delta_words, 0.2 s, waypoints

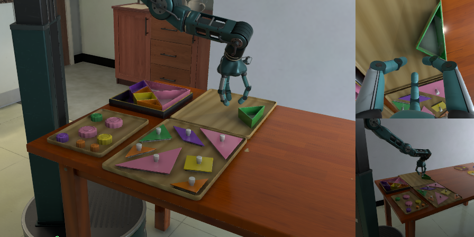R 205 451 1208, 9 100 -3, 24 -5 -97, 39, tips 0 -28 152, 24 14 153, -24 14 153. Base. Camera 530, 1 40 92, 100 -4 0

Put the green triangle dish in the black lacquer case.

R right 8 up 1 near 3 tipaway 2 cw 19 open 1t500500500i500500500m500500500
